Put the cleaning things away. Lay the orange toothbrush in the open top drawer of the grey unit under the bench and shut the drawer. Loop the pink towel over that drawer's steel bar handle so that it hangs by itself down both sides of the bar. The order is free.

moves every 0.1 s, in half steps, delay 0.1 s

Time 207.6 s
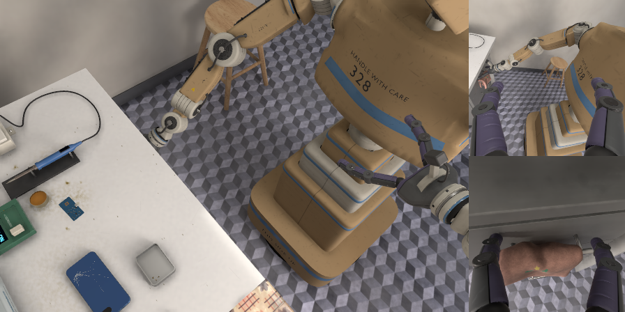C558 R429756393427557461452500588126t500425646i500575646e512676445 L577632339462531587583470547126t500575646i500426647e667605281

R491494493
R504496501500502500500
R506494501t500502501
hold
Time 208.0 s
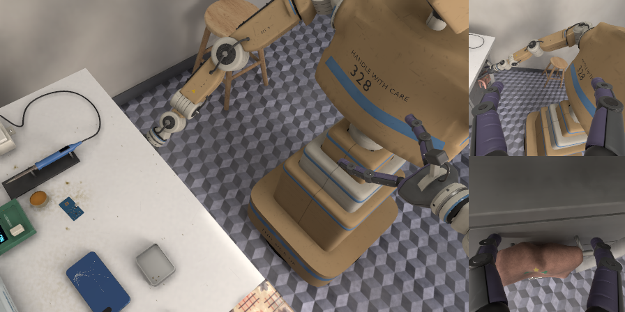C558 R429756393428557460451500587126t500425645i500575646e512676445 L577632339462531587583470547126t500575646i500426647e666605281

hold
R502494502
hold
R504492503
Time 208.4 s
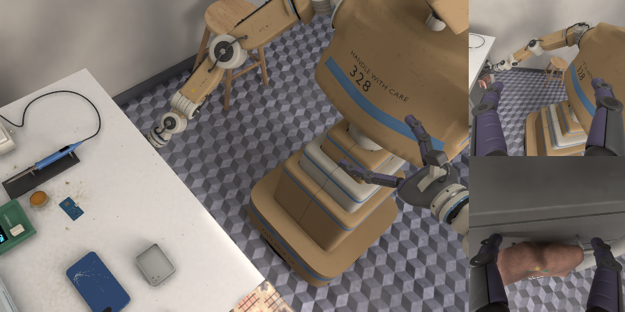C558 R429756393428557461452500588126t500425646i500575646e512676445 L577632339462531587583470547126t500575646i500426647e667605281

R518486513
R536482528e469462558
R557476548e467452578
R572472560
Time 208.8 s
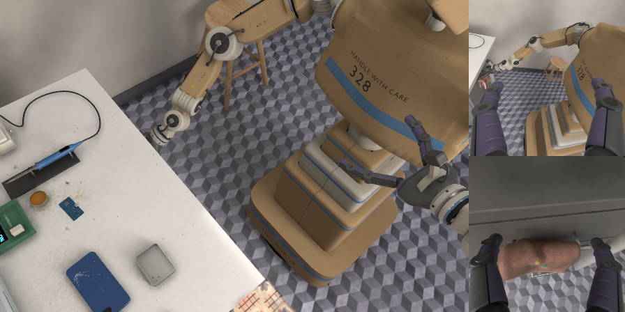C558 R434754396427557461453500588126t500426646i500575646e507669456 L577632339462531587583470547126t500575646i500426647e667605281

R573470562
R572474560
R559478548
R543482535
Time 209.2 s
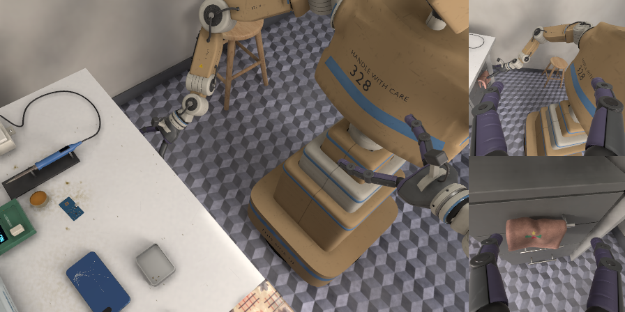C558 R448748408427557461453500588126t500426646i500575646e505662472 L577632339462531587583470547126t500575646i500426647e666605281

R523490520
hold
R504498501
hold
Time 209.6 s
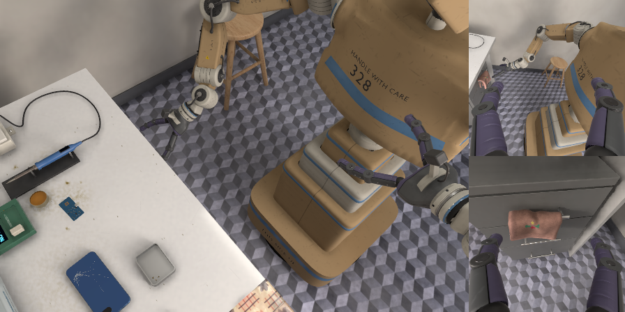C558 R452747412428557461453500588126t500426646i500575646e505661475 L577632339462531587583470547126t500575646i500426647e666605281

hold
hold
hold
hold
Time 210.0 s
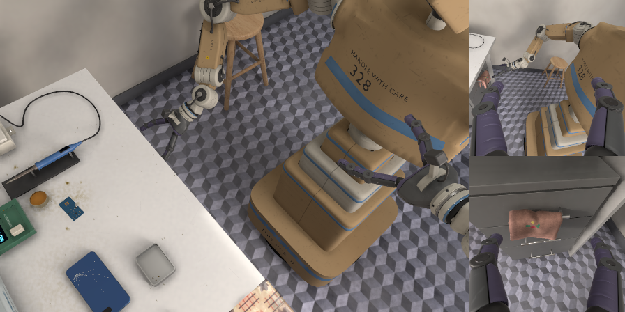C558 R452747412428557461453500588126t500426646i500575646e505661475 L577632339462531587583470547126t500575646i500426647e666605281

hold
hold
hold
hold
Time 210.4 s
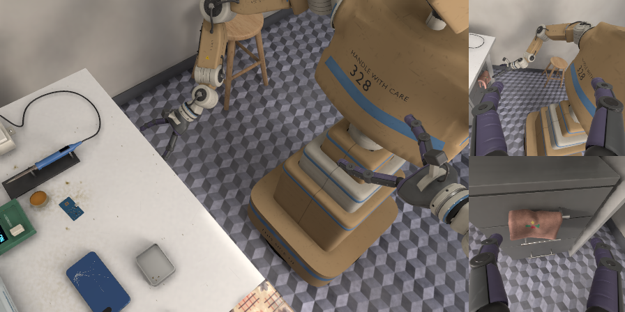C558 R452747412428557461453500588126t500426646i500575646e505661475 L577632339462531587583470547126t500575646i500426647e666605281

done
